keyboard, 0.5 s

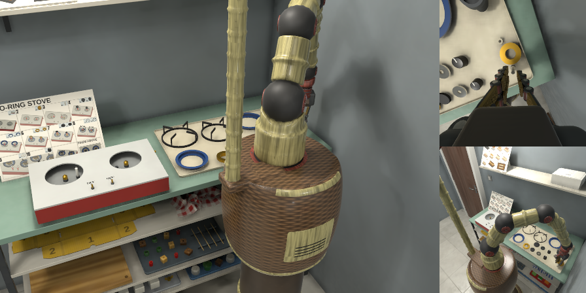R 367 1001 1694, -1 100 0, 100 1 1, 20. Base. Camera 1079, 0 55 84, 100 -1 0

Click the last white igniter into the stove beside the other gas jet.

> f16
